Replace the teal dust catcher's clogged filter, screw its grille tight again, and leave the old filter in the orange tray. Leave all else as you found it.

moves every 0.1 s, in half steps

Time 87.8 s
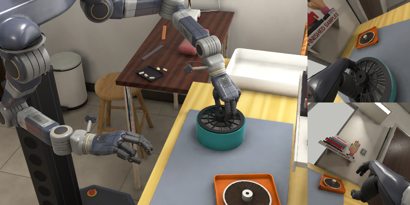C535 R482697471580558483553419474050t514514624i524579626m506579625r490540566l479539560e370700535 L549717541501600500451500587027t512475623i522429626m506436624r490457556l478458551e509654636

L486504495500492502500t500497500i501503500m500501500
L486500495500478502500t500501500i500499500m500499500
L486496495500472502500t501502500i500498500m500498500
L488488495500470500500t502503500i499496500m500497500
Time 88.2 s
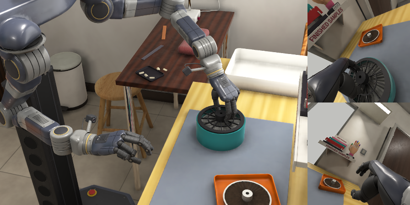C535 R482697471580558483553419474050t514514624i524579626m506579625r490540566l479539560e370700535 L548717541500600501439500579031t510477623i522427626m506434624r490457556l478458551e509653636

L490464497498468500500t501504500i499496500m500497500e506480494
L492440504498470500500t503513501i500489500m500484500r500502504l500501504
L489438517498474496500t503521501i501483500m500473499r500501504l500501503
L486450531497476490500t503516501i502486500m500479500r500502507l501502505
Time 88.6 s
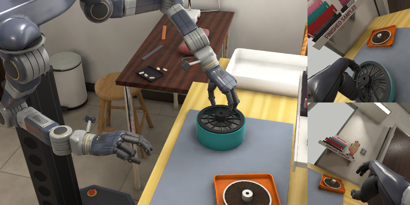C535 R481697471580558483553419474050t514514624i524579626m506579625r490540566l479539560e370700535 L546707542501600499423501564059t513490624i522415626m506417625r490459559l478459553e510649637

L486468531493486480500m500491500l500500503
L486482529490496471500m500500501r500500504l500499503
L482488533490500467500r500500502l500500502e465524552
L480486541488500465500r500500502e453532560
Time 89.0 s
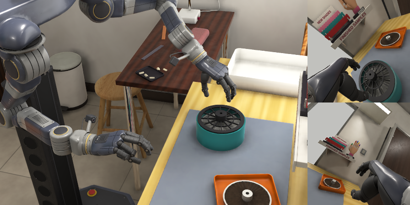C535 R481697471580558484553419474050t514514624i524579626m506579625r490540566l479539560e370700535 L544701549521598493421521558075t515498625i523408626m506408625r490459564l478460557e504651647

L477486547488500467500
L477484547488500467500r500500501l501500501
L477484547490500465500r500500501
L477486547490500465500
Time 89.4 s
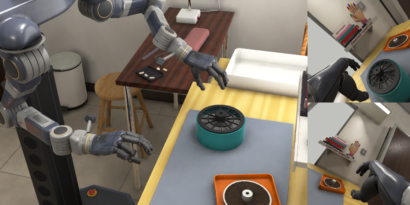C535 R481697471580558484553419474050t514514624i524579626m506579625r490540566l479539560e370700535 L541698559544588484430545555075t515498625i523408626m506408625r490460566l479460558e488663660

L479486547490500467500l500501501
L480484545490500467500e388554538
L480486541490500469500e386550526
L482488537491500474500
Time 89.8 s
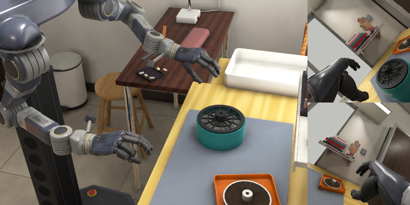C535 R481697471580558484553419474050t514514624i524579626m506579625r490540566l479539560e370700535 L537694568564574477443565550075t515498625i523408626m506408625r490460566l478461559e464675668

L486488531491500475500e398538505
L489490527493500480500e414526499
L491496516497500488500e448514497
hold
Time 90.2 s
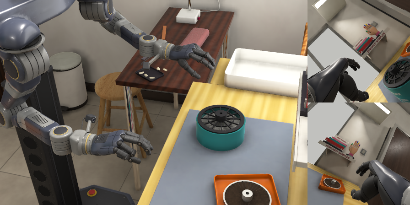C535 R481697471580557483553419474050t514514624i524579626m506579625r490540566l479539560e370700535 L535692574574562474453575546075t515498625i523408626m506408625r490460566l478461559e446681668

L500500500
hold
hold
hold
hold
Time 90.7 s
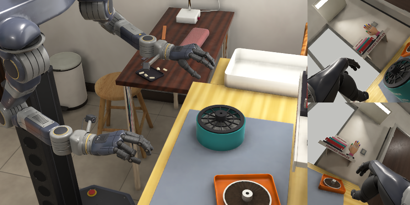C535 R481697471580558483553419474050t514514624i524579626m506579625r490540566l479539560e370700535 L535692574574562474453575546075t515498625i523408626m506408625r490460566l478461559e446681668

L496498498
hold
hold
hold
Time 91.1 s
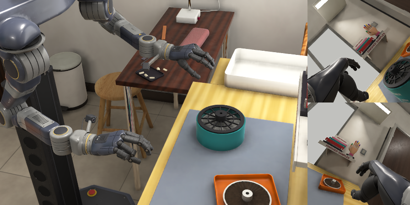C535 R481697471580558483553419474050t514514624i524579626m506579625r490540566l479539560e370700535 L535692574574562474453575546075t515498625i523408626m506408625r490460566l478461559e446681668

hold
hold
hold
hold
